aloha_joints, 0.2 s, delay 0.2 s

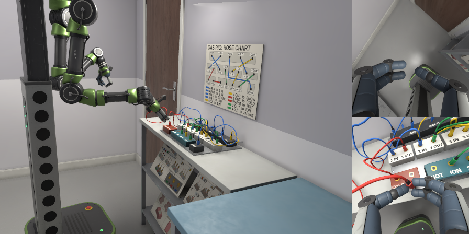R joints 21 -17 110 56 -65 61, 504 -270 942, 66 -9 -74, -29 -95 -14, 3, tips 0 -11 129, 12 11 131, -12 8 130. L joints 26 -14 140 27 -110 100, 359 341 1058, 11 33 -94, 48 -84 -24, 16, tips 0 17 130, 12 -16 131, -12 -16 130. Torso joints 743. Base. Camera -287 -1556 1334, 54 81 -24, 84 -55 3
[0.451, -0.245, 2.450, 0.475, -1.912, 1.749, 0.13, 0.000, 0.017, 0.130, 0.012, -0.016, 0.131, -0.012, -0.016, 0.130, 0.358, -0.293, 1.926, 0.974, -1.128, 1.072, 0.02, 0.000, -0.011, 0.129, 0.012, 0.011, 0.131, -0.012, 0.008, 0.130, 0.743, 0.000, 0.000, 0.000]

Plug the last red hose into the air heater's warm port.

[0.451, -0.245, 2.450, 0.475, -1.911, 1.749, 0.13, 0.000, 0.018, 0.130, 0.012, -0.016, 0.131, -0.012, -0.015, 0.131, 0.359, -0.293, 1.890, 1.000, -1.082, 1.066, 0.00, 0.000, -0.005, 0.125, 0.012, 0.003, 0.126, -0.012, 0.005, 0.127, 0.743, 0.000, 0.000, 0.000]
